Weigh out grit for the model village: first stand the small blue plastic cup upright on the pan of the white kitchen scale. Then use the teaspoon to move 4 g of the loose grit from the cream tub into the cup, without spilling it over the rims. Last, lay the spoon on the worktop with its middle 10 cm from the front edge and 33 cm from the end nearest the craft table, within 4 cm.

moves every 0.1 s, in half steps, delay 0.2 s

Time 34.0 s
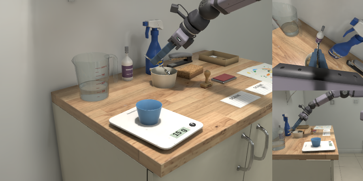C522 R515580516439573531536490593007e604505437

R496468501499502496500
R498472501
R498480501501500498500
hold
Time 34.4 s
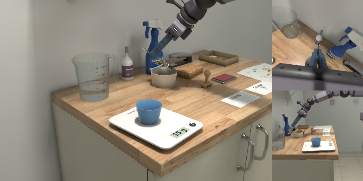C522 R514573517443575532537489592007e603504436

hold
R500500500
hold
hold
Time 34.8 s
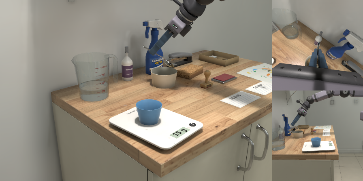C522 R514571517443576532537488592007e602504436

hold
hold
hold
hold
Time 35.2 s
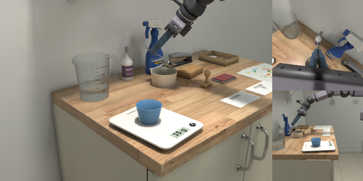C522 R514571517443576532537488592007e602503436

hold
R498498493498498499500
R494496484499496498500
R488494469498494493500
